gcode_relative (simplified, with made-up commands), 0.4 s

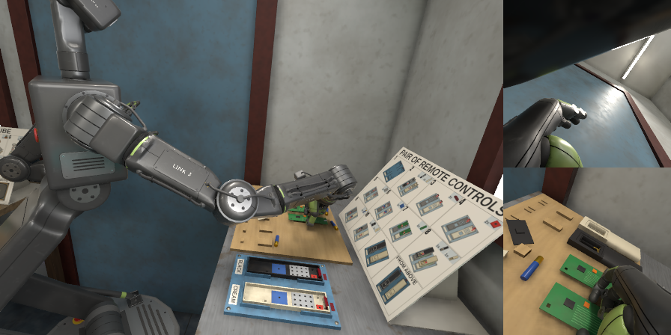R 576 -346 11, -13 12 -98, 65 76 0, 22, tips 17 21 107, 17 72 108, 6 43 70, -10 40 62, -21 40 56. L 219 147 264, 84 -24 49, 44 -24 -86, 96, tips 15 12 123, 21 -106 124, 4 -106 125, -13 -107 122, -28 -104 102. Base. Camera -18 -821 435, 56 76 -33, 81 -58 8

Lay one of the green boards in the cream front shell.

T1 G91 G1 X-0.2 Y-0.5 Z15.4 A0.0 B0.0 C0.0 S6.5
T1 M100 (middle) 0.0 0.1 -1.4
T1 M100 (ring) 0.1 1.0 -0.9
T1 M100 (little) -0.3 -0.1 -1.1
